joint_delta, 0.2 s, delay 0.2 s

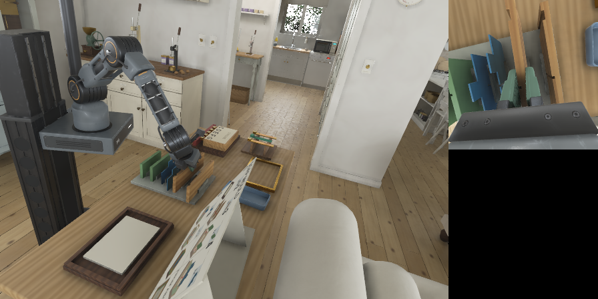R joints 38 48 89 40 59 51, 509 -215 93, 23 52 -82, 91 -41 0, 12. Torso joints 522. Base. Camera 560 -1070 615, 7 89 -46, 99 -2 11

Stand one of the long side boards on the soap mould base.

R545388598561434617488 B500500500
